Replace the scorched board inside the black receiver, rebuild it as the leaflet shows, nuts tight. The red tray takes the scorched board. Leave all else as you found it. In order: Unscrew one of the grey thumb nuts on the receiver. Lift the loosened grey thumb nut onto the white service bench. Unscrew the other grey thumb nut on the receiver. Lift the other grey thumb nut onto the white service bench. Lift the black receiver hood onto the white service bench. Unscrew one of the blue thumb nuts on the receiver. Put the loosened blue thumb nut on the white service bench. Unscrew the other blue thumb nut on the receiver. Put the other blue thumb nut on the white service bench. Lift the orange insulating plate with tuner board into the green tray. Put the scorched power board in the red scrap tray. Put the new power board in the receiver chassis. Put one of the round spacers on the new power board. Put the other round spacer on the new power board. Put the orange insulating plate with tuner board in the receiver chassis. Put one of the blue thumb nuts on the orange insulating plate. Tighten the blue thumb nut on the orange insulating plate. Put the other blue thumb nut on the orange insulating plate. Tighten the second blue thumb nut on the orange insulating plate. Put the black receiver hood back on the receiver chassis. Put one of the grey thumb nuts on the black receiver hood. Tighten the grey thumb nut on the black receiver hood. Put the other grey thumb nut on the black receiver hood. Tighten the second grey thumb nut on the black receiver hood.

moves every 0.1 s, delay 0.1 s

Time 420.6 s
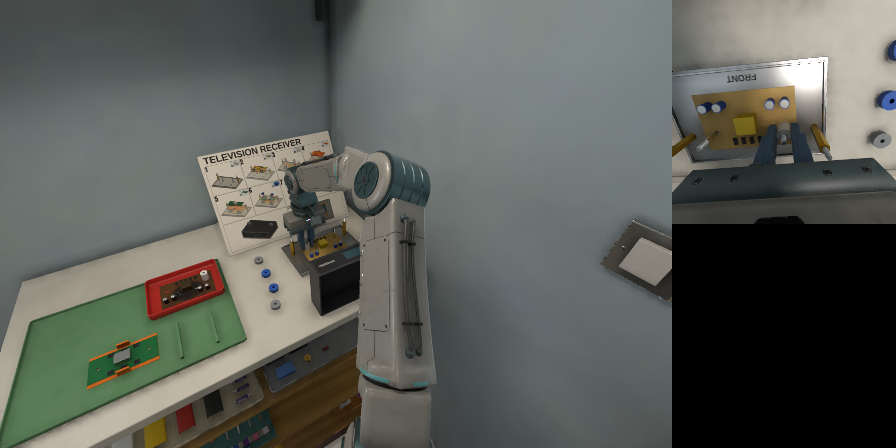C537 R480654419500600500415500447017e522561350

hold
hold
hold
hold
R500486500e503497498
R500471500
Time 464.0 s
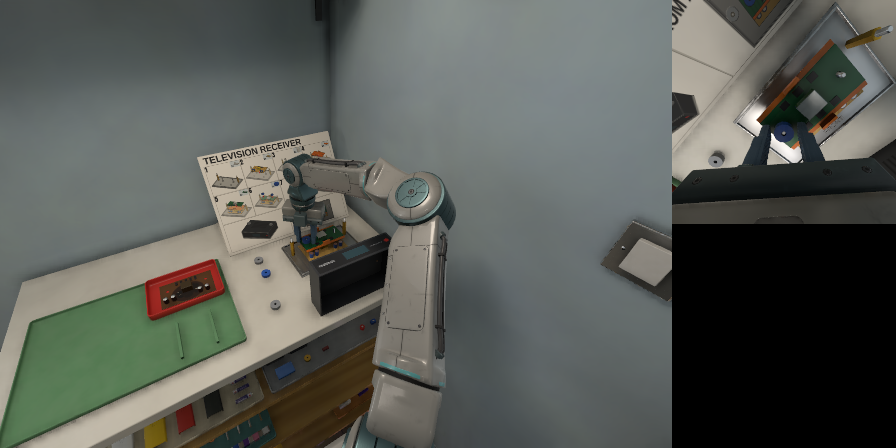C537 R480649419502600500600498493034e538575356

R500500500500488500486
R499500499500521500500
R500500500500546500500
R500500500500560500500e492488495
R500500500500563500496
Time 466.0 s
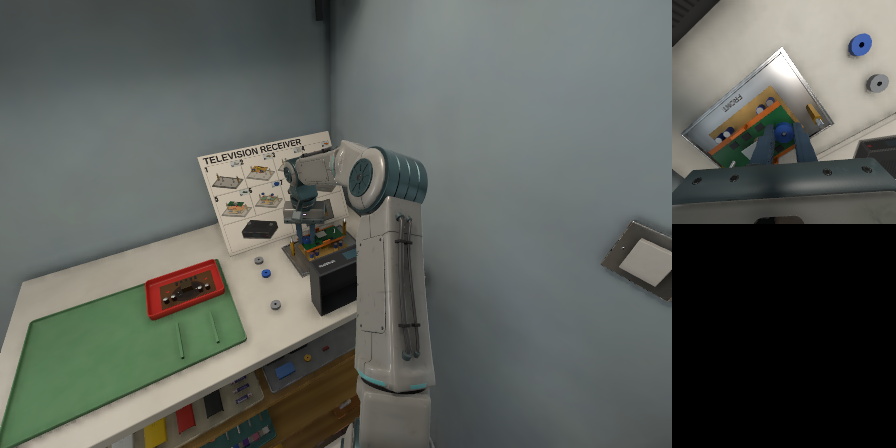C537 R480649419500600500401500511023e519558347

R500499500500563500500
R500499500500563500500
R500499500501562500500e486495495
R500499500501562500500
R500499500501562500500
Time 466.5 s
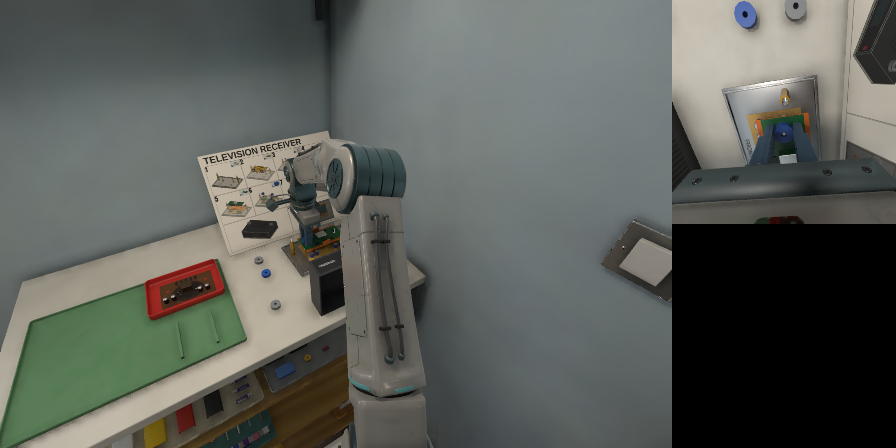C537 R480649419501600500462500593023e511555344

R500499500501563500500
R500499500501559500500
R500499500501538500500
R500499500500516500500
hold
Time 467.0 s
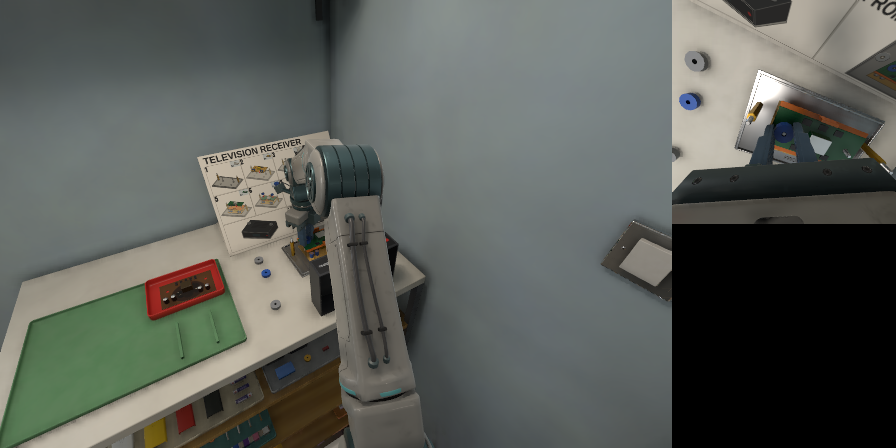C537 R480649419500600500555500584023e503554342

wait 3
R500498500
hold
hold
R500498500500476500510e510500502
R500498500500452500500
R501499500500438500500
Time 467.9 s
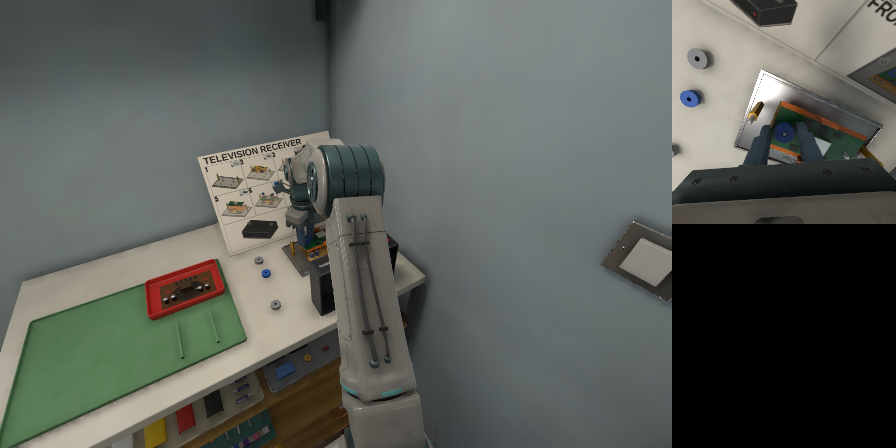C537 R480648419500600500540500592033e504554342

R500501500500438500500
R500500499500438500500e518504505
R501500499500438500500
R501500500500438500500
R500501500500438499500
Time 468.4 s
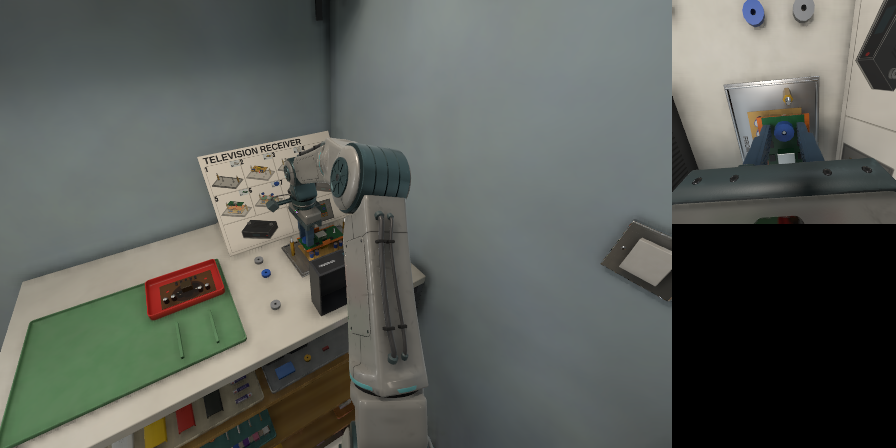C537 R480648419500600500438500579033e513555344

R499500500500438499500e517508507
R500500500499437500500
R500500500499438500500
R500500500500438500500
R499500499500438500500
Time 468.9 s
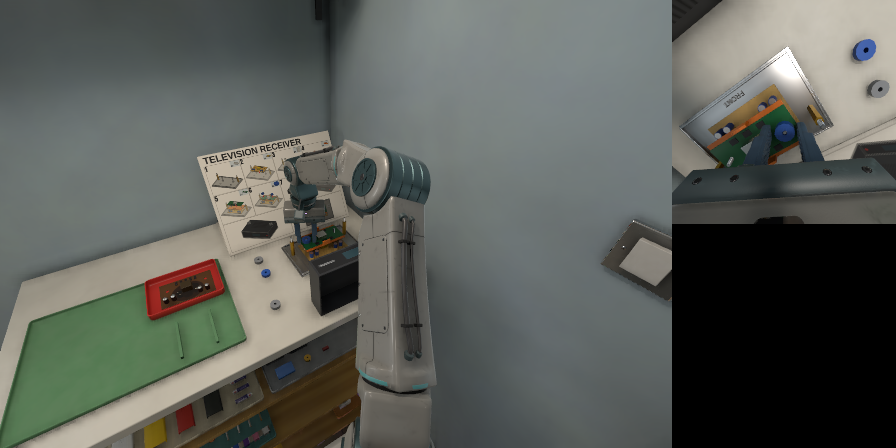C537 R480648419500600500401500483033e521559347

R501500500500437499500e517511507
R501501500500438499500
R500501500499438500500
R499500500499438500500
R500500500500438500500e514513507
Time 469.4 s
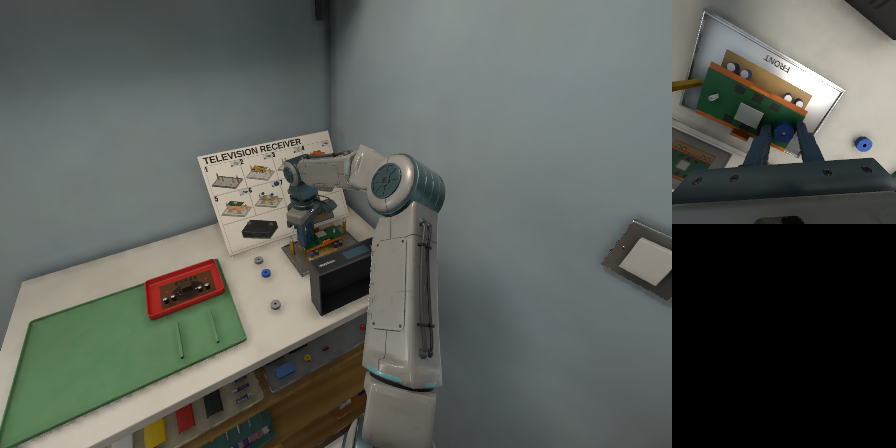C537 R480648419500600499468500405033e528563351

R500500500500437500500
R501500500500437500500
R499500500500438500500e512513507
R499500499500438500500
R500501500500438500500
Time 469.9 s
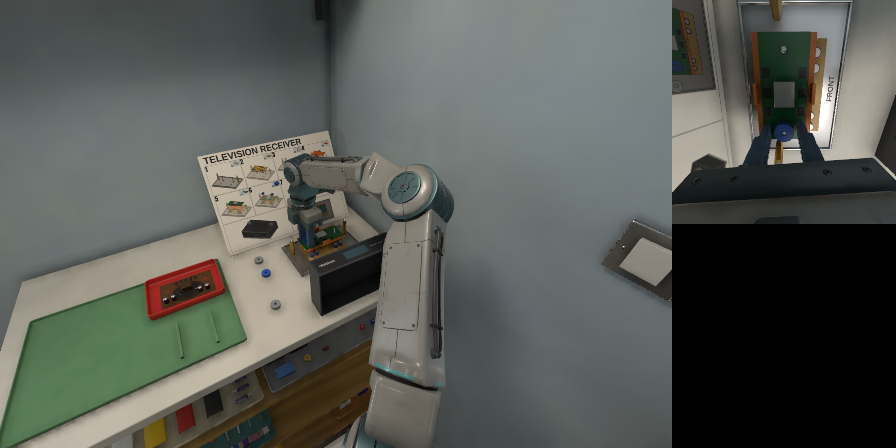C537 R480649419501600500568499427033e535570354

R500501500500438499500e510515506
R500500500500438499500
R500500500500442500500
R500500500500461500500
R500500500500487500487
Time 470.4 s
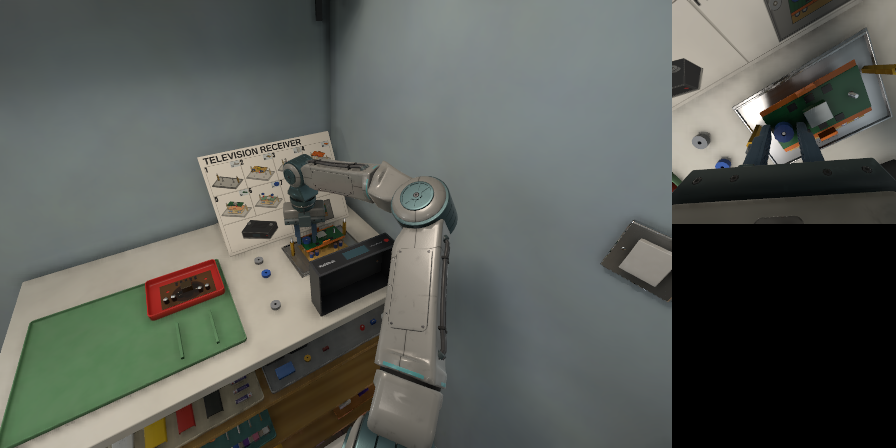C537 R480649419501600500599499513033e539577356

R500500500500521500500e497497499
R500500500500546500500
R500500500500560500500
R500500500500563500496e491487495
R500500500500563500500
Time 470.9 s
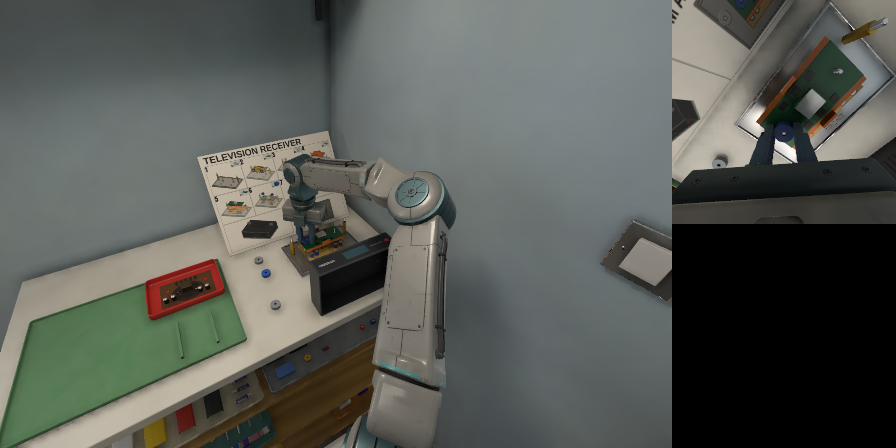C537 R480649419501600500597499476024e538574356

R500500500500562500500
R500500500501562500500e490487494
R500500500501562500500
R500500500501562500500
R500500500500563500500
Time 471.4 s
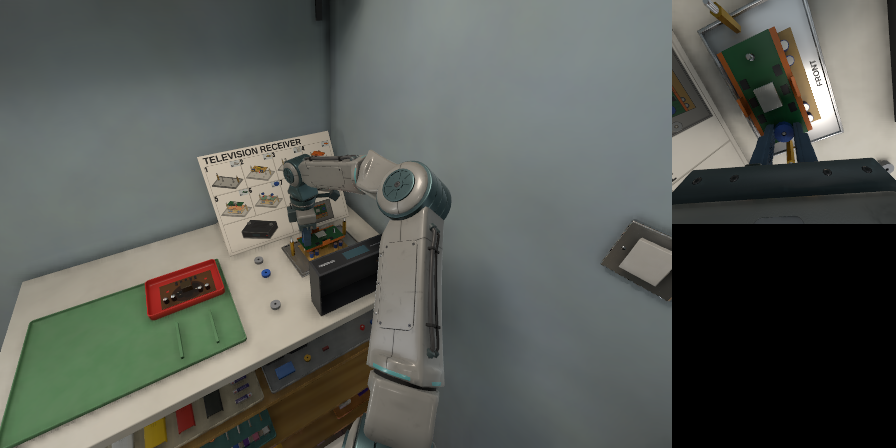C537 R480649419501600499515499401023e532568353

R500500500500563500500e487488494
R500499500501562500500
R500499500501562500500
R500499500501562500500e486490493
R500499500500563500500
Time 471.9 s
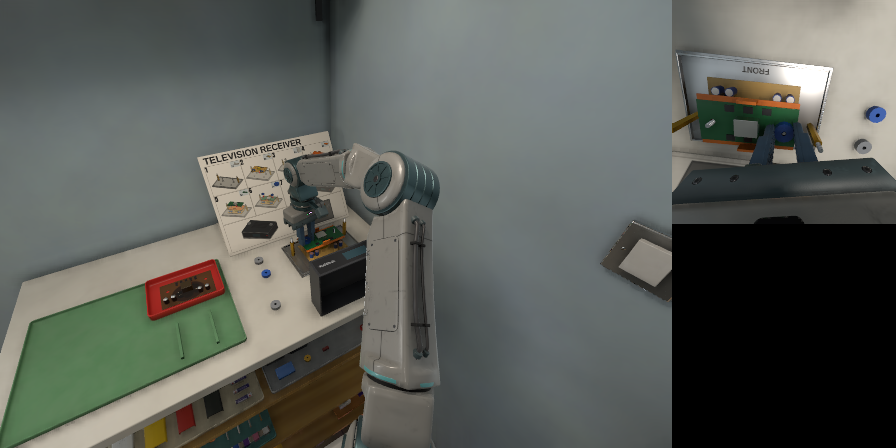C537 R480649419500600499420500440023e525562350

R500499500501563500500
R500499500501562500500
R500499500500562500500e485492494
R500499500500562500500
R500499500500562500500
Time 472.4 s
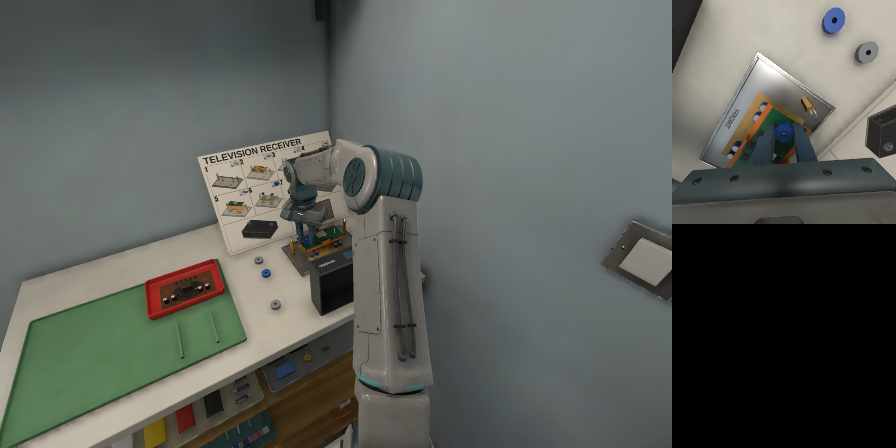C537 R480649419500600500409500542023e518557347

R500499500501562500500e485495494
R500499500501563500500
R500499500501563500500
R500499500500562500500
R500499500501562500500
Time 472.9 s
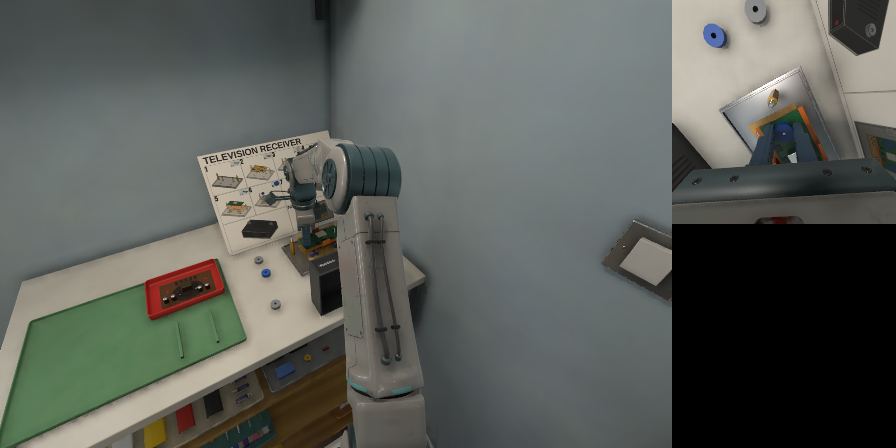C537 R480648419501600500494500600023e510555344

R500499500501558500500e487497496
R500499500501539500500
hold
hold
R500499500500500500500
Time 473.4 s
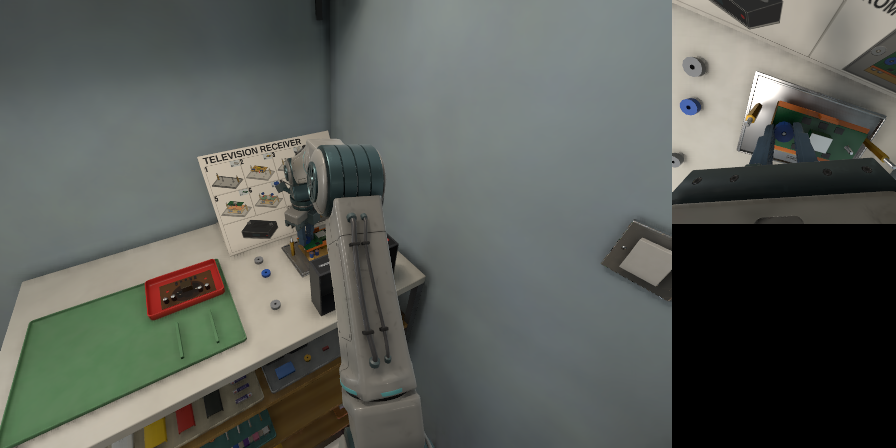C537 R480649419501600500557500582023e504554342

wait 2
R500499500500476500511
R500499500500452500500
R500499500500438500500
R500500500500438500500e518503505
R500501500500438500500
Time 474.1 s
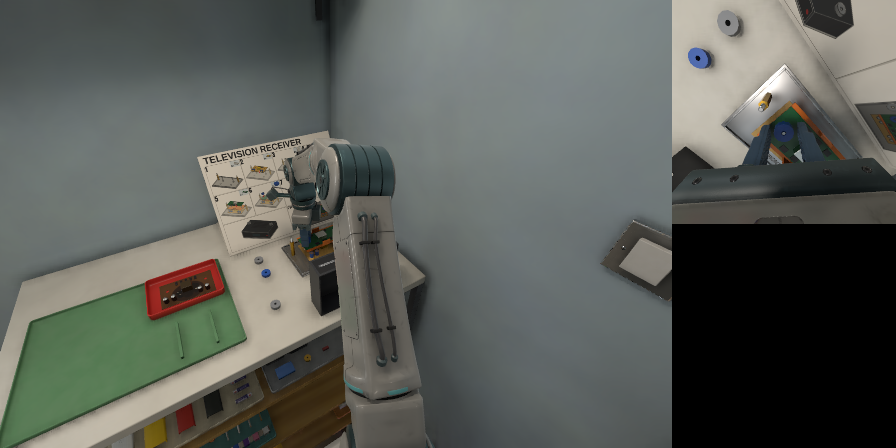C537 R480648419500600500498500600034e507554343

R501500500500438500500
R500500499500438499500
R500500499500438499500e517506506
R500501500499438499500
R501500501499438500500
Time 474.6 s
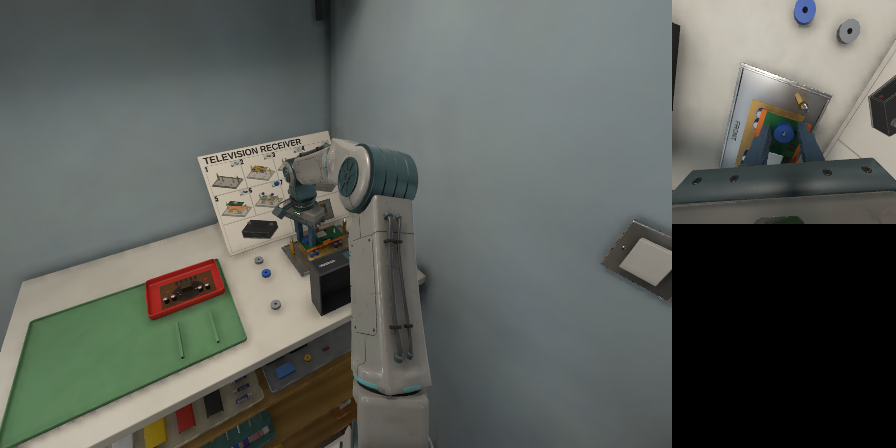C537 R480648419501600500411500546034e516556346

R500500500499437500500
R500500499500437500500e518509506
R500501500500438500500
R500501500500438500500
R500500500500438500500
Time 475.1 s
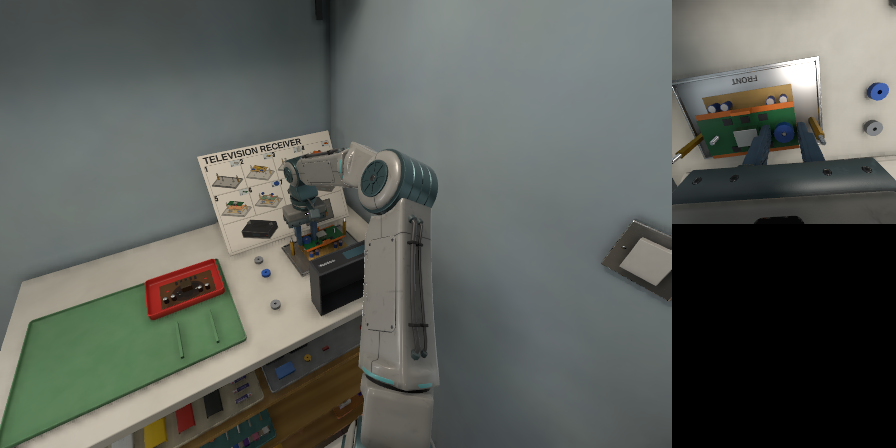C537 R480649419500600500417500444034e524561349

R500500500500438499500e515512507
R500500500499438499500
R500500500499438500500
R500500500500438500500
R500500500500437500500e514513506
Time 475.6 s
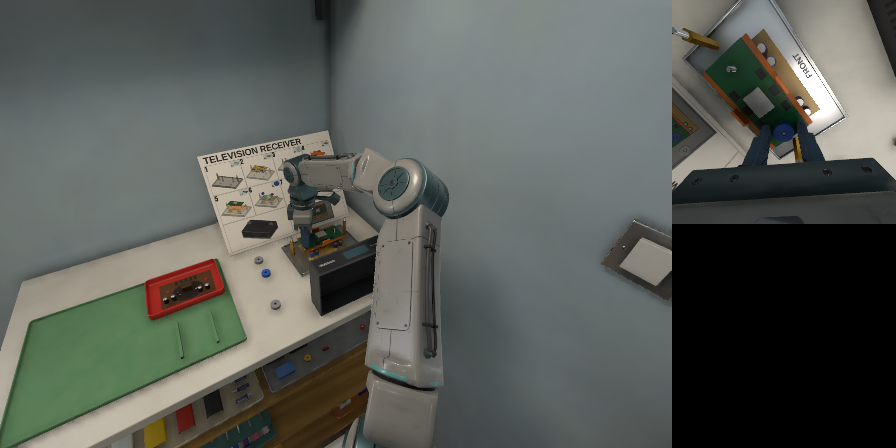C537 R480649419501600499510499400034e531566352

R500501500500437500500
R500500500500438500500
R500500500500438500500e511515506
R499500499500438499500
R500501500500438499500
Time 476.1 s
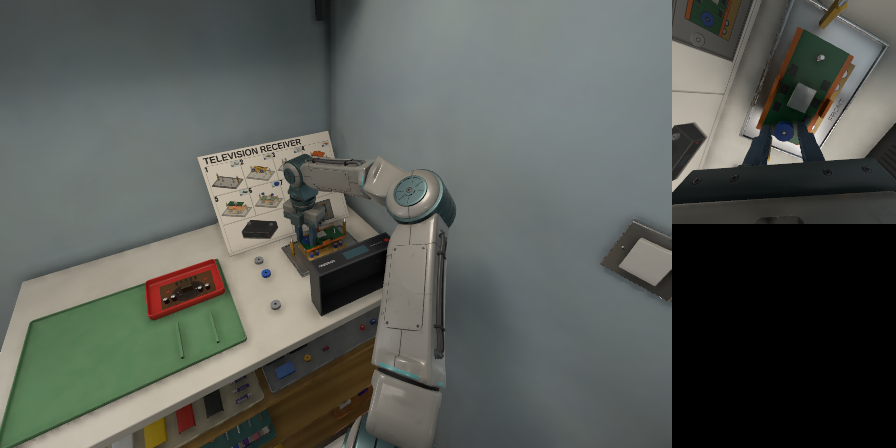C537 R480649419501600500592499462034e537573355

R500500500500442500500e508513505
R501500500499461500500
R500500501500487500486
R500500500500520500500
R500500499500545500500e495490496
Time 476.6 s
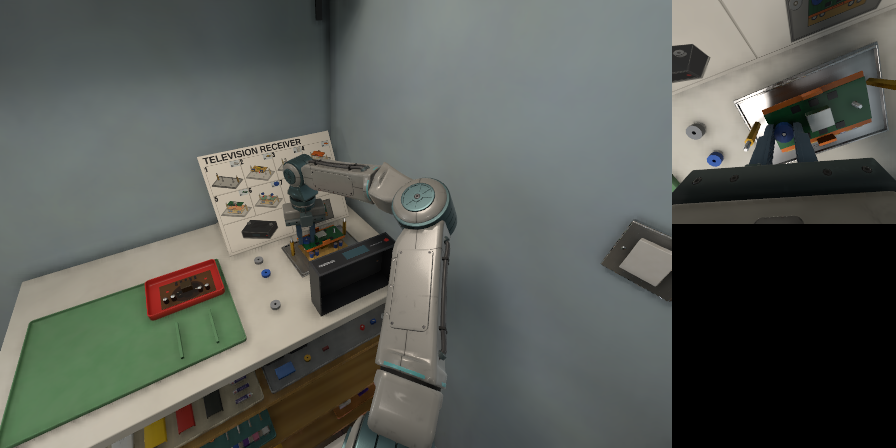C537 R480649419501600500597499524024e540578357

R500500499500558500500
R500500499500560500496
R500500499500561500500e491487495
R500500499500561500500
R499500499500560500500
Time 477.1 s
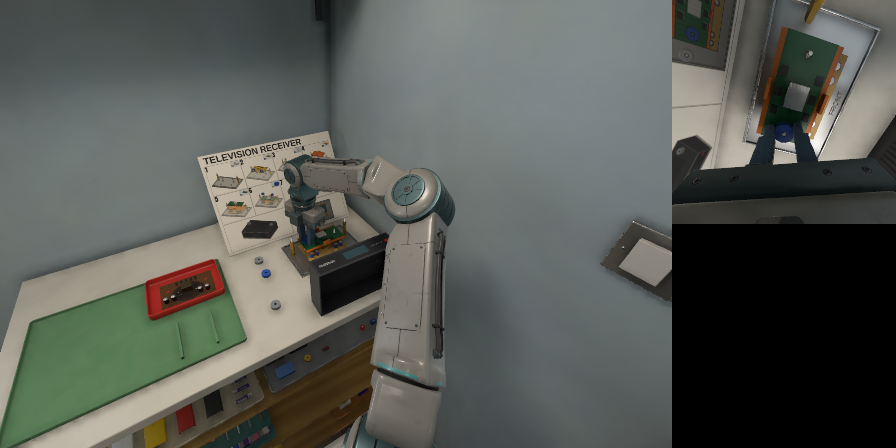C537 R480649419501600499573499432023e536572355

R499499499500560500500e489488494
R499499500501560500500
R499499500501560500500
R499499500501560500500
R499499500500560500500e488489494
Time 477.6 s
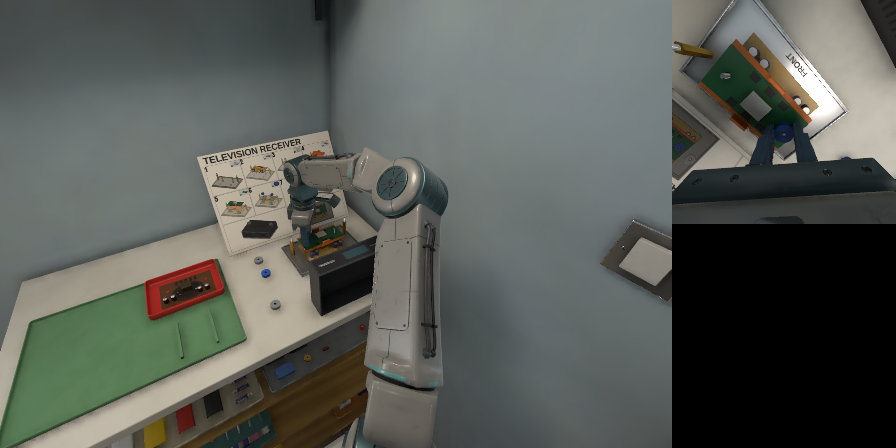C537 R480649419501600499479500402023e530566352

R499499500501560500500
R500499500501561500500
R500499500501561500500
R500499500501560500500e487492494
R500499500501560500500
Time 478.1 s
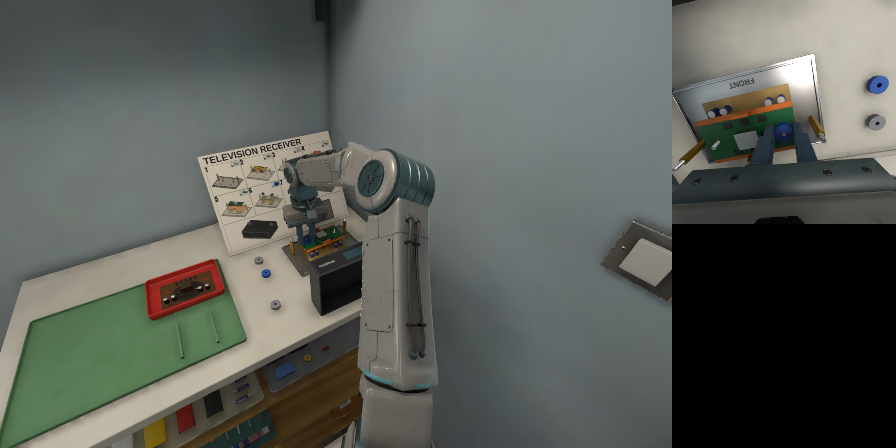C537 R480649419501600500405500469023e523560349

R500499500500561500500
R500499500500561500500
R500499500501559500500
R500499500501551500500e489494495
R500499500500541500500
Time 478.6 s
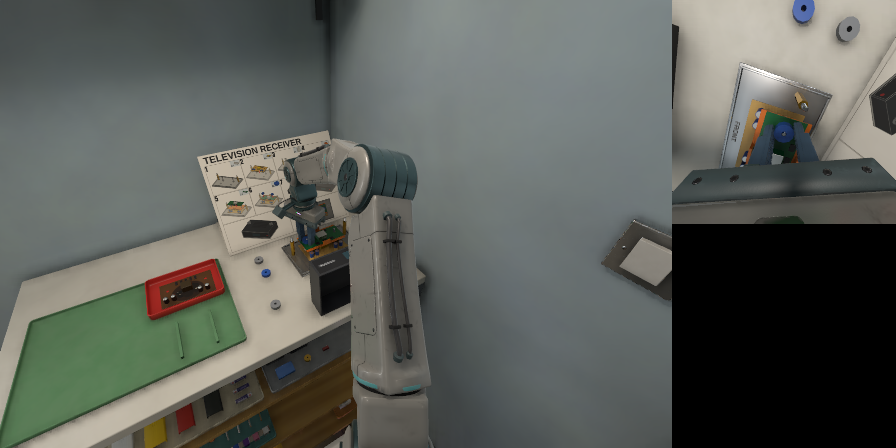C537 R480649419501600500423500564025e515556346

R500499501500535500500
R500499500500534500494
R500499500501534500500
R500499500501533500500
R500499500500533500500
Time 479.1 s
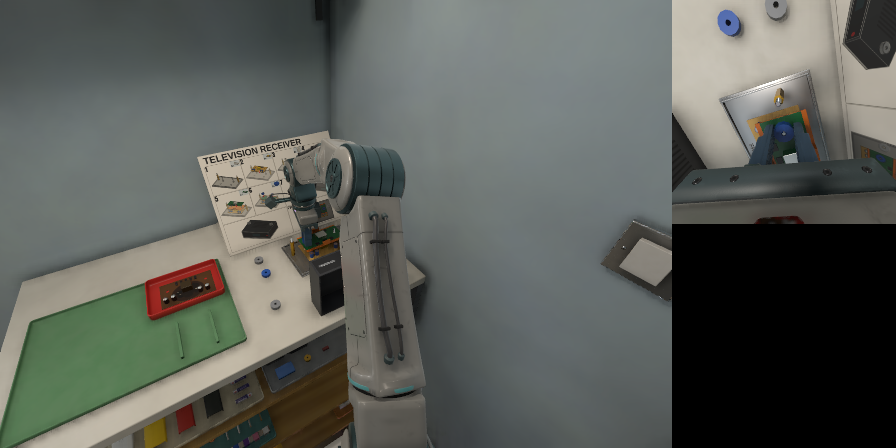C537 R480649419501600500473500596025e511555344

R500499500500532500500
R500499500500521500500
hold
R500499500500502500500
hold
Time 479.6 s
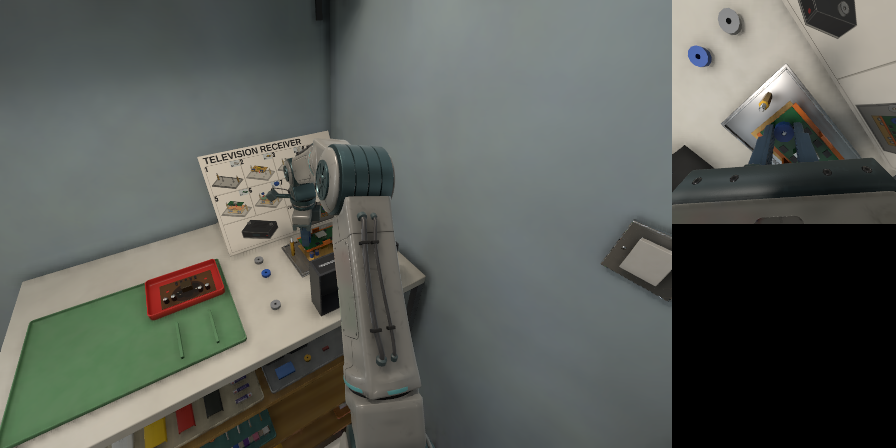C537 R480649419501600500507500600025e507554343

hold
R500499500500500500510
R500499500500500500509
R500500500
hold
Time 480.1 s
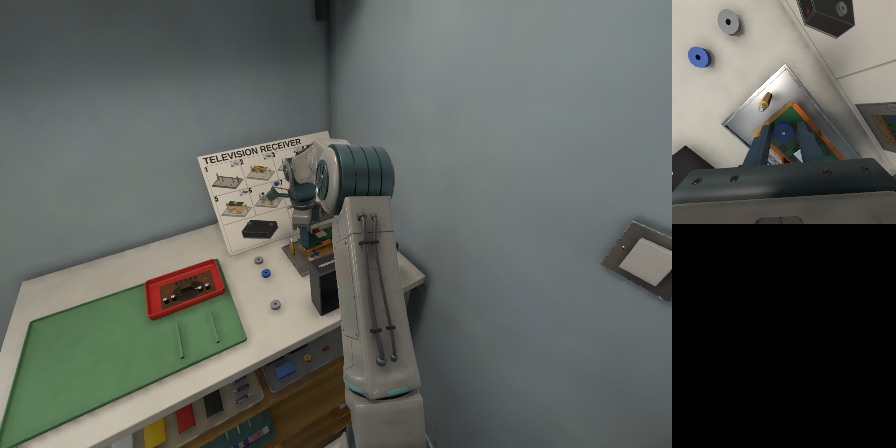C537 R480649419501600500508500600034e507554343

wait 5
R500501499
hold
hold
hold
R500486500e505496497
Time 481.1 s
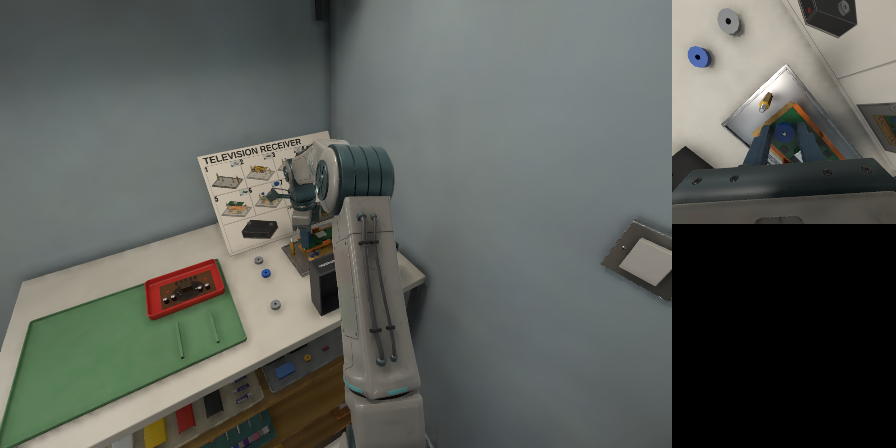C537 R480649419501600500508500600034e507554343

R499472500500497500500
R495465495501484500500
R488471488500468500500
R481482483500454500500
R478492481499446500500
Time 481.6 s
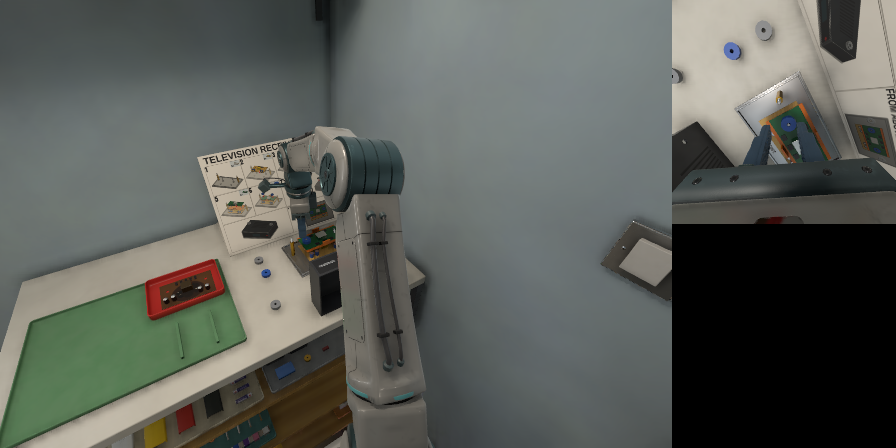C537 R477637416501600500479500598034e509550339

R477499480499442500500
R477500479499441500500e508498498
R477500479500440500500e508499499
R477500479500440500500e507500500
R477501480500440500500e504500501
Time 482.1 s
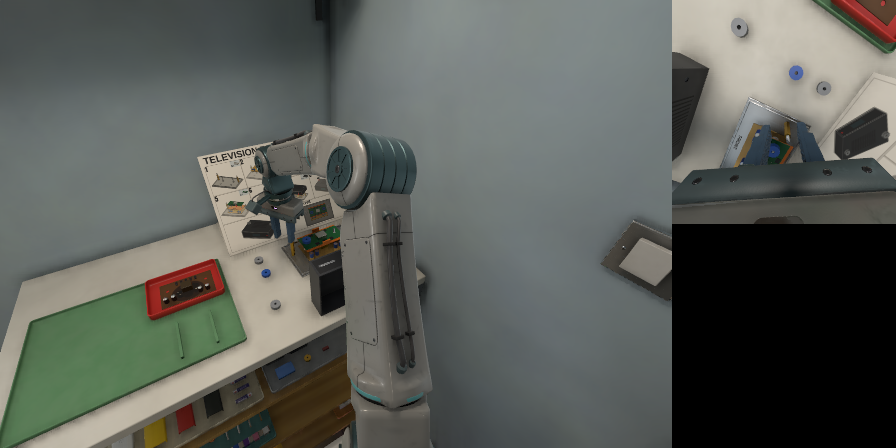C537 R466636406500600500406500535034e512548337

R477502479499441499500e504502503
R477506479499441499500e504505506
R478513480500444500500
R485527487500460500500
R492537493500478500500
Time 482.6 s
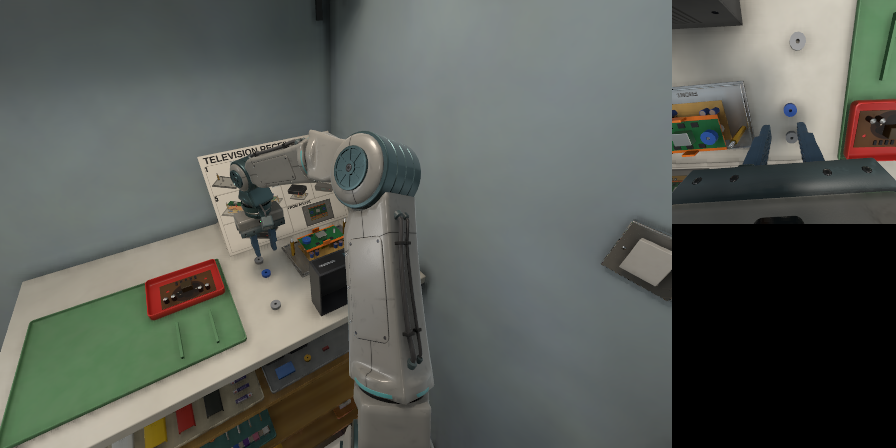C537 R454639396500600500420500440034e514550339

R496530497499492500500
R499513499
R500501500500500500500
hold
R500500500
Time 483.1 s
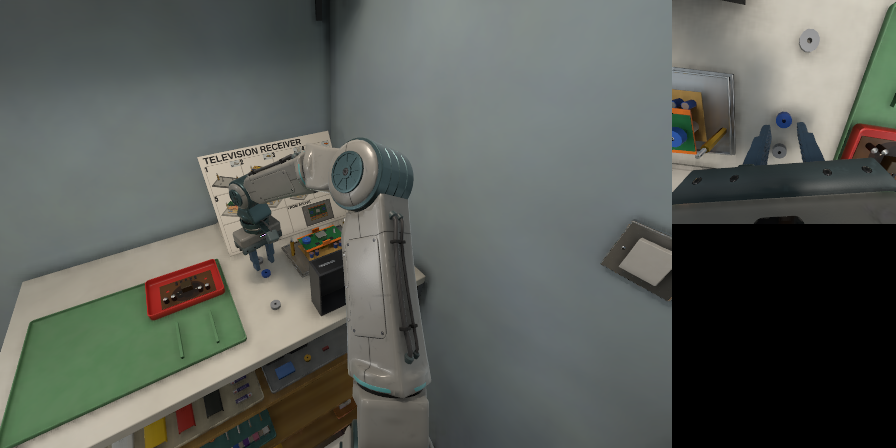C537 R453649395501600500428500431034e513553343

R501506500
R501518500
R501526500
R500524500
R500515500
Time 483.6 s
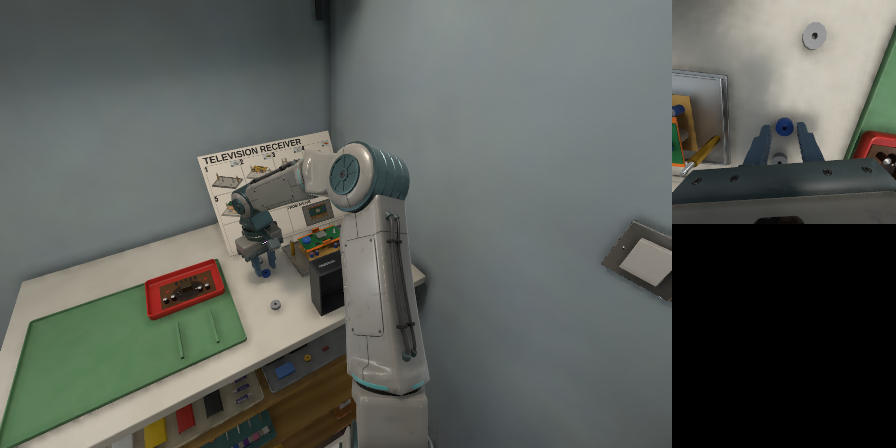C537 R453656395501600499427500431034e512556345

hold
hold
hold
R500500500501500500487
hold
hold
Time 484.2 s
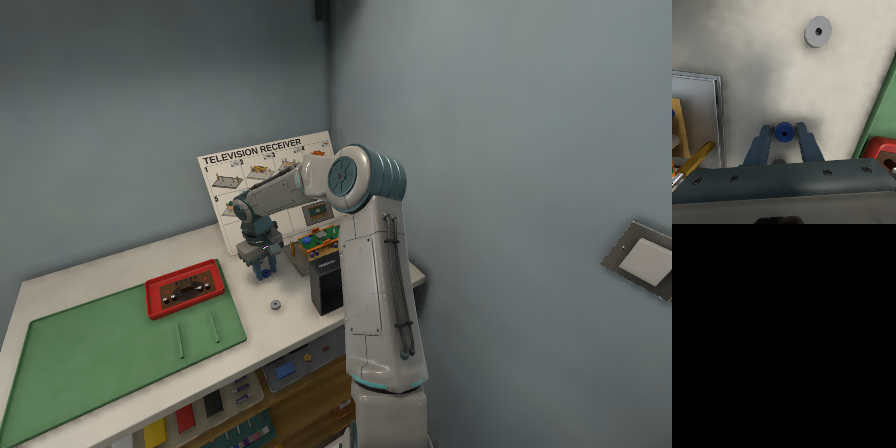C537 R453659395501600500427500431034e512557346

hold
hold
R500500500500500500496
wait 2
R500485500e505496497
R500470500
R501453501500499500500
R504449503499494500500
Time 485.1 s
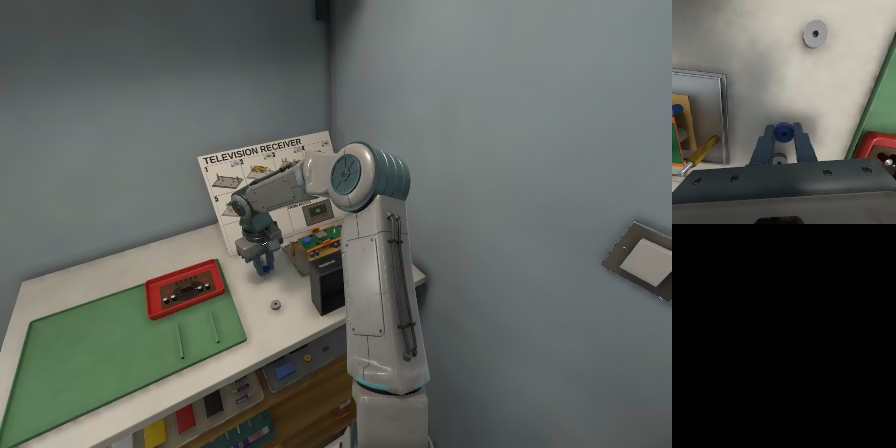C537 R453653395501600501427501431023e513555344

R517457513499476500500
R530473523499458500500e528505505
R540489531499446500500e534516513
R542497533500442500500e534521516
R542501532500440500500e532523516
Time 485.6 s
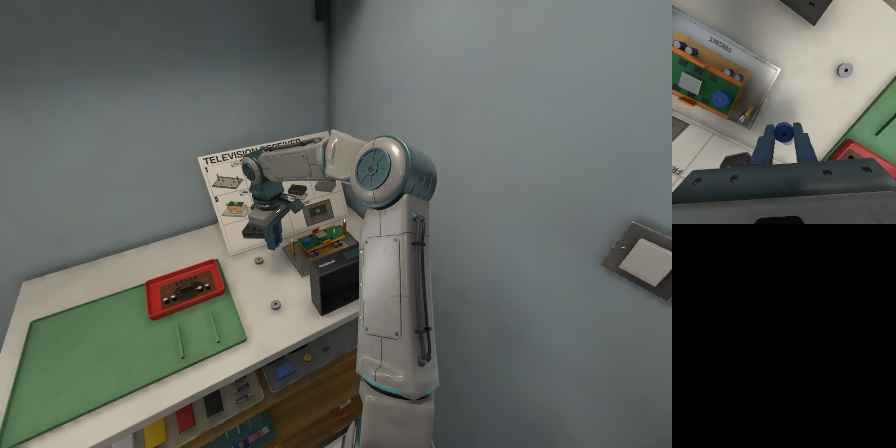C537 R463636402500600499468500405023e522554343

R541500533500439500500e530524515
R542501533500440499500e527526515
R542501533501440499500
R542500532500440500500
R541501532500441500500
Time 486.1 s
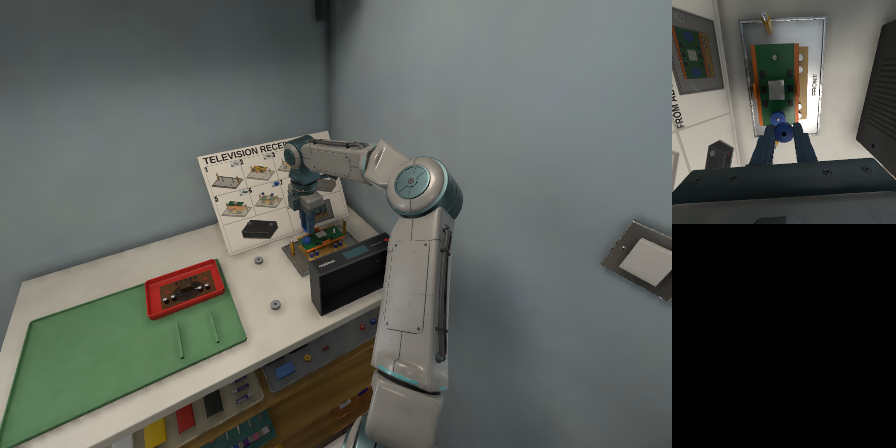C537 R484636418501600499565499424023e537566351

R536508529500447500500
R529514523500456500500e512526511
R517512514500473500500
hold
R501500500
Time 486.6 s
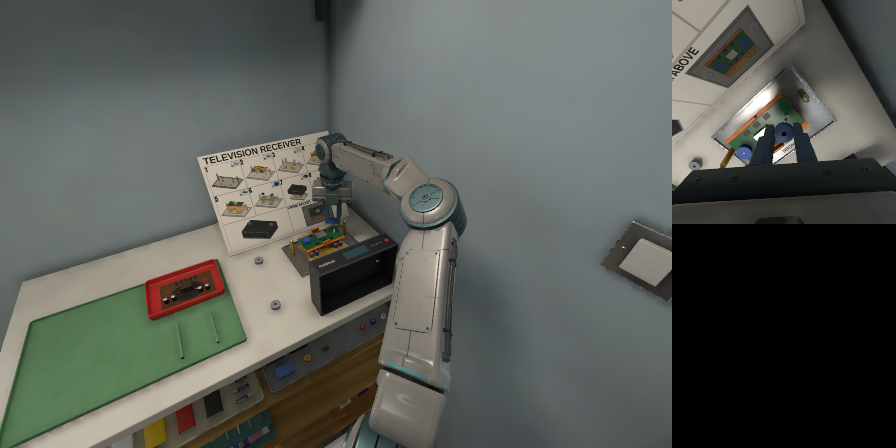C537 R500640431500600499600500495023e543578356

R500500499501500499500
hold
hold
R500507500500492500500
R501514500500485500500
